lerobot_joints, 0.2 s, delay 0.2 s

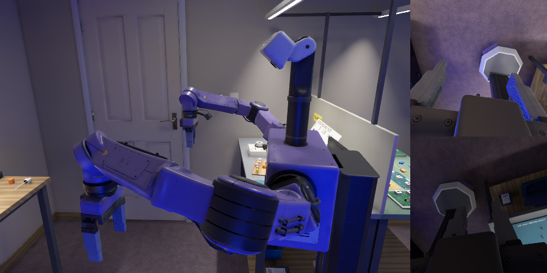R joints 120 69 78 102 57 131 164, 470 -350 328, 0 0 -100, 4 -100 0, 40. L joints 152 60 38 103 -28 -110 64, 471 350 324, 0 0 -100, 0 -100 0, 94. Torso joints 834. Base. Camera 135 831 731, 21 -93 -29, -98 -22 -1
{"right_j1.pos": 120.2, "right_j2.pos": 69.1, "right_j3.pos": 78.2, "right_j4.pos": 102.3, "right_j5.pos": 56.6, "right_j6.pos": 130.8, "right_j7.pos": 164.2, "right_grip.pos": 42, "left_j1.pos": 151.8, "left_j2.pos": 60.4, "left_j3.pos": 38.1, "left_j4.pos": 102.6, "left_j5.pos": -28.1, "left_j6.pos": -109.8, "left_j7.pos": 64.5, "left_grip.pos": 100, "t1.pos": 833.7, "forward.pos": 0.0, "left.pos": 0.0, "turn_left.pos": 0.0}

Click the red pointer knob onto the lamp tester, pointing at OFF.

{"right_j1.pos": 120.2, "right_j2.pos": 69.3, "right_j3.pos": 78.1, "right_j4.pos": 102.2, "right_j5.pos": 56.6, "right_j6.pos": 130.8, "right_j7.pos": 163.8, "right_grip.pos": 42, "left_j1.pos": 151.5, "left_j2.pos": 60.0, "left_j3.pos": 38.2, "left_j4.pos": 102.4, "left_j5.pos": -28.1, "left_j6.pos": -109.5, "left_j7.pos": 64.5, "left_grip.pos": 100, "t1.pos": 833.7, "forward.pos": 14.6, "left.pos": -1.1, "turn_left.pos": -9.4}
